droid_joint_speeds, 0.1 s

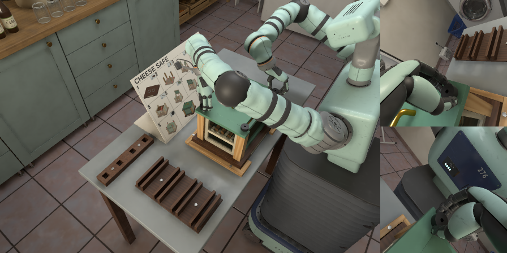R joints 122 30 -80 96 -69 111 45, 313 36 209, 0 -1 -100, -99 -17 0, 19, tips 10 24 104, 20 54 105, 7 56 105. L joints 130 61 -114 88 -112 147 -51, 484 264 209, 0 1 -100, 84 -55 0, 18, tips 15 -25 104, 19 -57 106, 5 -54 104. Torso joints 165. Base. Camera 92 860 917, 40 -52 -76, -80 -60 0

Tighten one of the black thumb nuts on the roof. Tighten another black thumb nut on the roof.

[0.00, -0.01, 0.00, -0.01, 0.00, 0.00, 0.00, 0.96, 0.000, 0.000, 0.000, 0.000, 0.000, 0.000, 0.000, 0.000, 0.000, 0.00, 0.01, 0.00, 0.01, 0.00, 0.00, 0.00, 0.96, 0.000, 0.000, 0.000, 0.000, 0.000, 0.000, 0.000, 0.000, 0.000, 0.000, 0.000, 0.000, 0.00]
